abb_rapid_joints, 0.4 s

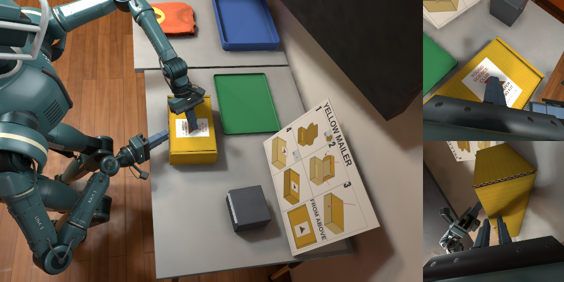R joints 14 41 -51 129 -37 -32 -20, 447 -54 71, 85 52 1, 1 0 -100, 16. L joints 108 20 -115 88 -75 37 4, 550 -32 95, 30 -51 -81, -86 -51 0, 0. Torso joints 249. Base. Camera 427 -673 1060, 16 51 -85, 99 -11 12
T_ROB_R: MoveAbsJ [13.7,40.9,-51.1,128.5,-36.6,-32.1,-20.0], vmax, fine, tool0;
T_ROB_R: g_MoveTo 16.3;
T_ROB_L: MoveAbsJ [107.6,20.2,-114.7,88.5,-74.6,36.8,3.7], vmax, fine, tool0;
T_ROB_L: g_MoveTo 0.0;
Set_torso [249.2];
Set_base [0.0,0.0,0.0];

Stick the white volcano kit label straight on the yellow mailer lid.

T_ROB_R: MoveAbsJ [13.9,40.8,-51.1,128.3,-36.5,-32.1,-20.1], vmax, fine, tool0;
T_ROB_L: MoveAbsJ [111.5,21.9,-117.9,98.5,-80.2,33.8,14.0], vmax, fine, tool0;
Set_base [0.1,0.1,0.0];
